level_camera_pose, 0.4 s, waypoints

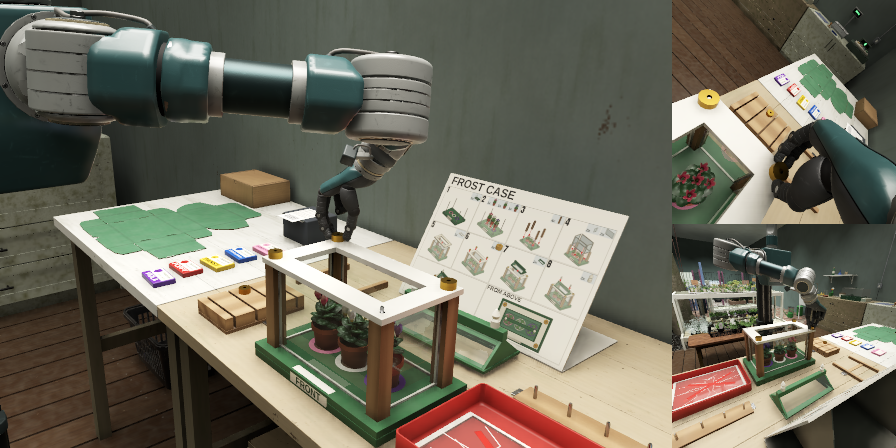R 9 352 1049, 1 100 -1, -79 1 61, 18, tips 12 30 124, 24 63 125, 6 63 125, -10 43 56, -22 42 51. Base. Camera 565, 0 30 95, 100 -1 0
R502588512501600499421501561018t500500500i500500500m500500500r500500500l500500500 B500500500

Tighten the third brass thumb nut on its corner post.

R502588512501600500405501532023t500497500i500502500m500502500r499500501
